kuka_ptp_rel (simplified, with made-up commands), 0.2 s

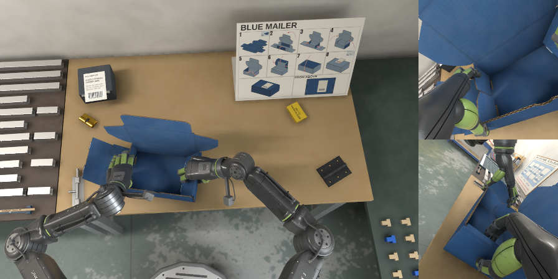R joints 70 31 -69 88 104 -59 -42, 489 0 60, 1 24 -97, 3 97 24, 31, tips 16 21 124, 24 68 125, 6 67 124, -10 42 56, -23 40 53. L joints 57 49 -52 125 43 -98 65, 461 198 70, -1 -1 -100, -99 -12 1, 96, tips -10 -18 123, 21 -130 107, 2 -139 104, -13 -131 104, -31 -125 83. Torso joints 297. Base. Camera 176 -85 1290, 35 3 -94, 8 -100 0

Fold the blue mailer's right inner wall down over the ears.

R: PTP_REL {A1 0.04, A2 0.08, A3 0.04, A4 0.04, A5 0.07, A6 -0.06, A7 -0.01}
R: GRIP(16.1)
R: SET_thumb({thumb_x -0.1, thumb_y 1.3, thumb_z -0.7})
R: SET_ring({ring_x -0.9, ring_y 0.4, ring_z -0.2})
L: GRIP(85.7)
SET_base({forward 0.0, left 0.0, turn_left 0.05})
